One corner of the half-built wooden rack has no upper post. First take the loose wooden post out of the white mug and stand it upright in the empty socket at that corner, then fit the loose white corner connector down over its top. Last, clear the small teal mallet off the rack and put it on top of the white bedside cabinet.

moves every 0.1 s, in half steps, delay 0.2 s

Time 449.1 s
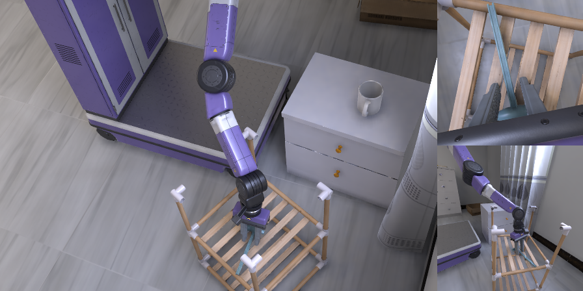C556 R471933444491597476407500537021e457820528

hold
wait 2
R500476500
R501450501
R503420503500498500500e429470503
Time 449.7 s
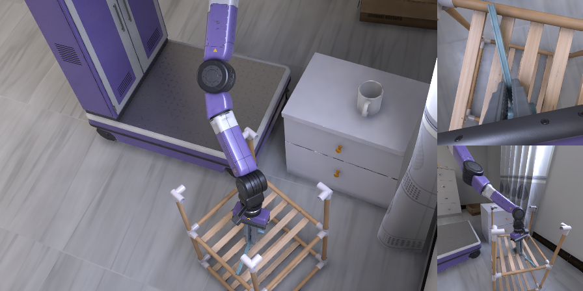C556 R471933444490597476407500537010e455819528

R505396507500496500500e421460501
R508382515503494500500e422456505
R515380528504492498500e431458508
R525386544503492500500e440460510
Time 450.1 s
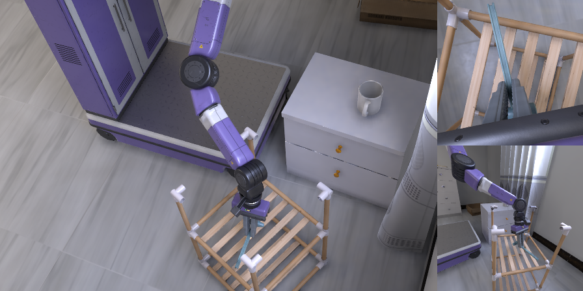C556 R472914445491596475406500535010e438812530

R537398561503490500500e448464510
R549422580504490501500e461478513
R558446594504490501500e472494515
R564470602504488498500e485506516
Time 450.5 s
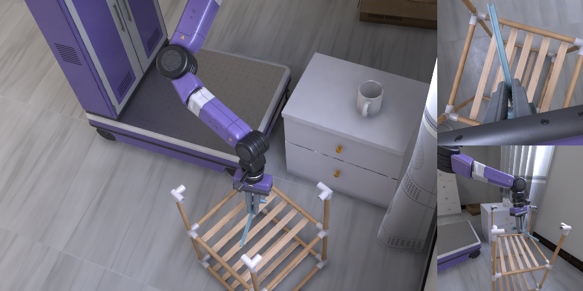C556 R479890456493597476404500528010e426805533

R566488609504488498500e494514516
R568496610503488500500e503520511
R569498609504488501500e510524507
R567496607504488501500e519524503
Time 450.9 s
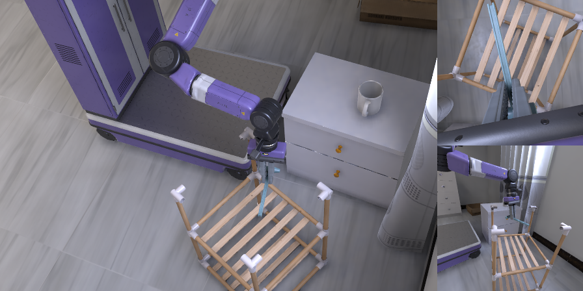C556 R493885479495597477402499520010e424807537

R567498607503486500500e523524502
R567498607504486498500e528526499
R567496607504488498500e537530495
R566496609503488500500e545532495
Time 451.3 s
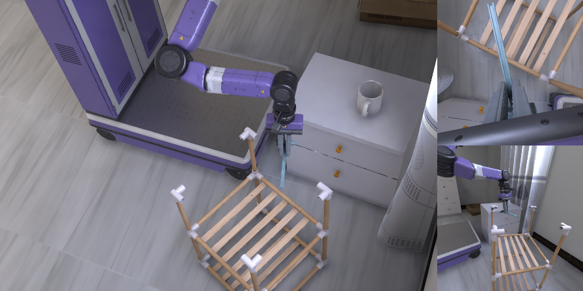C556 R508885502497598479400499510010e428813537

R565498607503488500500e554534495
R566498606503488500500
R567496607501488499500
R565496607501488499500
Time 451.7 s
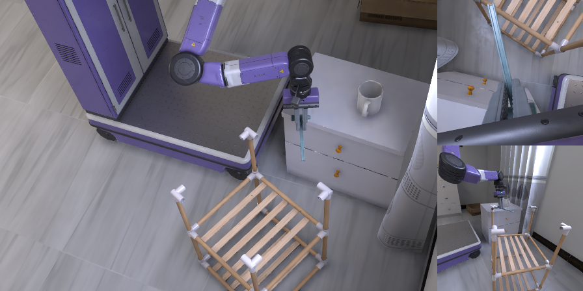C556 R523884526499598481400499501010e440821536

R565498607503490500500e590528490
R566498606503490500500e609496461
R566498606501490499500e625474449
R561502599501492499500e631470460
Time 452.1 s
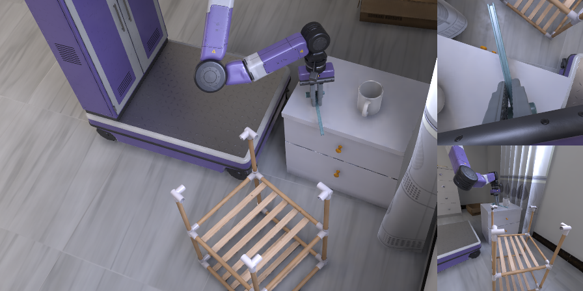C556 R538884550501598482400499492010e461826533

R554508589501494499500e624476477
R537516561501496499500e580490495
R520522532501496499500
R509516511
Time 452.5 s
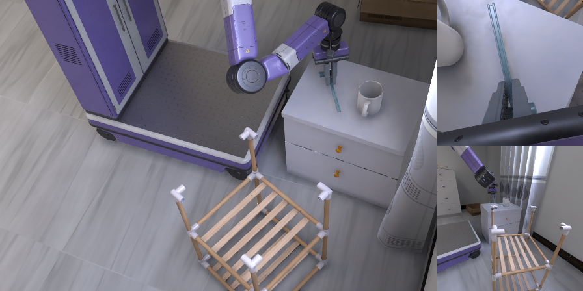C556 R550886571502598482401500486010e486822527

hold
hold
hold
hold
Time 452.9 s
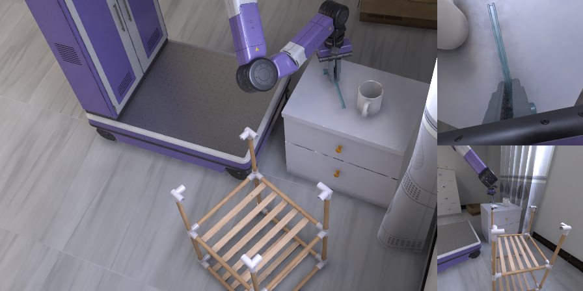C556 R552889573503598482401500485010e487822528

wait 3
R499514499
R498528496500500497500
R499526499
R500518500
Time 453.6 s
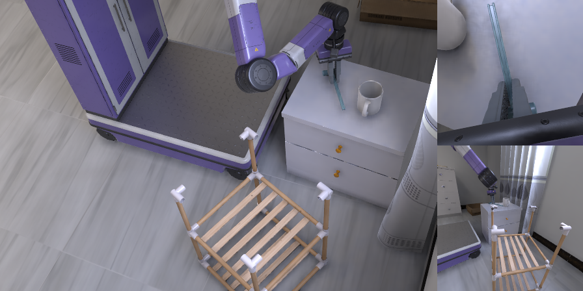C556 R552892572504598482401501485010e485823528

R500510500
hold
hold
R500498500500500500535
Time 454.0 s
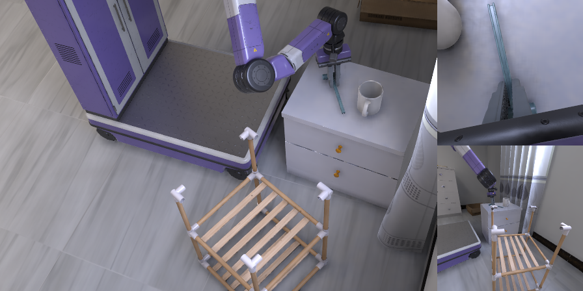C556 R552895572504598482401501485010e485824529

hold
hold
hold
hold
hold
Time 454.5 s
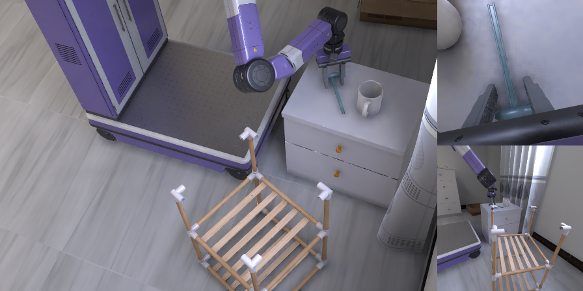C556 R552895572504598482401501485045e485824529

R500494500
R500476500
R500454500500500500517
R500426500e516476482
R500410500500500500525e535448464
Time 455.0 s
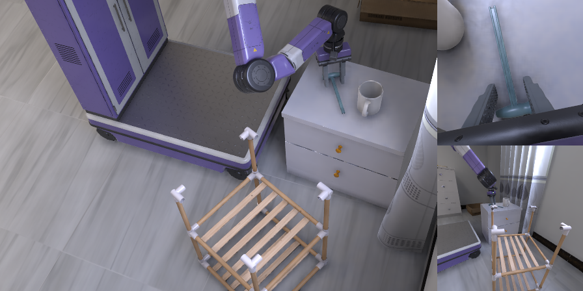C556 R552890572504598483401501485045e485823528

R500420500e542438460
R499442501e537446469
R499470501e520468483
hold
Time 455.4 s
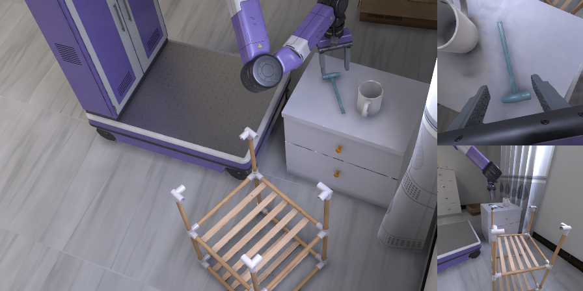C556 R552873572504598482401502485070e493811521

hold
hold
hold
hold
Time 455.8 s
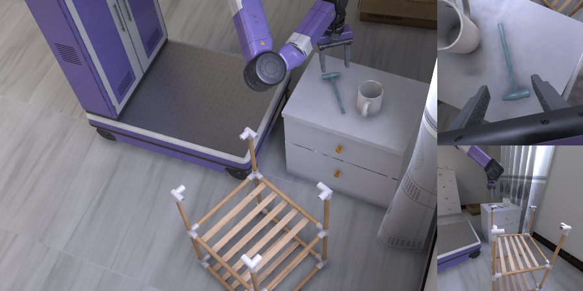C556 R552872572504598483401501485070e493810520

hold
hold
hold
hold
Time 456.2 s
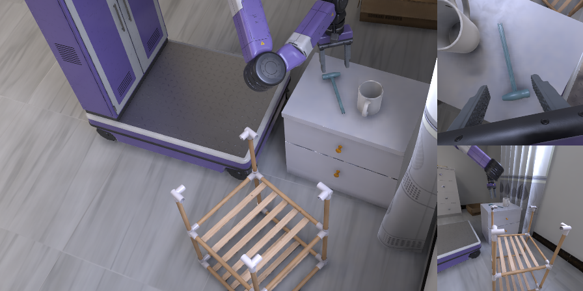C556 R552872572504598483401501485070e493810520

hold
hold
hold
hold
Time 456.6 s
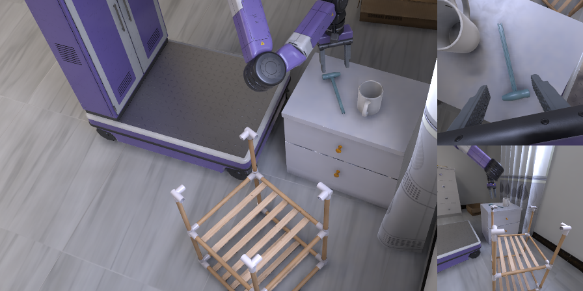C556 R552872572504598483401501485070e493810520

done
